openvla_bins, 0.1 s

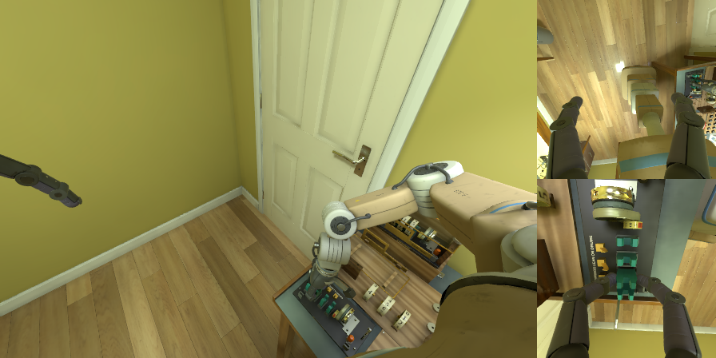R 152 339 662, 0 76 65, -78 41 -47, 24, tips 0 -21 146, 0 20 146. L -332 50 264, 0 76 64, 87 -32 38, 126, tips 0 75 146, 0 -74 147. Base. Head -30 40. Camera 739, 0 -76 -65

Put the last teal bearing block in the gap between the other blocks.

128 129 129 128 128 128 19 128 128 128 128 128 128 128 128 128 128 128 128 255 128 128 128 128 128 128 128 128 128 128 128
